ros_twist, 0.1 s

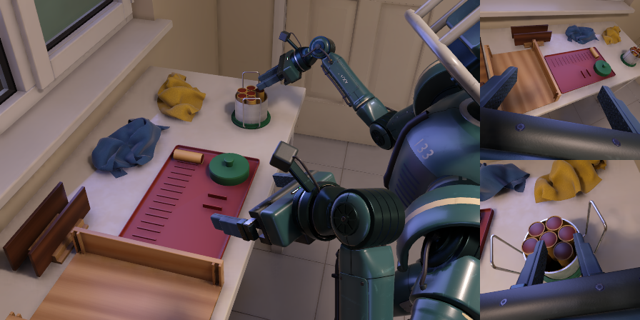R 554 -517 921, 79 14 -59, 18 -98 0, 37. L 347 259 1188, 75 -44 -50, -49 -87 4, 110. Base. Camera 202 749 1669, 25 -74 -62, -95 -32 0

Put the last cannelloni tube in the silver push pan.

right_twist: {linear: {x: 0.000, y: 0.064, z: 0.108}, angular: {x: -0.62, y: 0.03, z: 0.43}}
right_gripper: {position: 0.037}
left_twist: {linear: {x: 0.000, y: 0.000, z: 0.000}, angular: {x: 0.00, y: 0.00, z: 0.00}}
left_gripper: {position: 0.110}
cmd_vel: {linear: {x: 0.000, y: 0.000}, angular: {z: 0.00}}
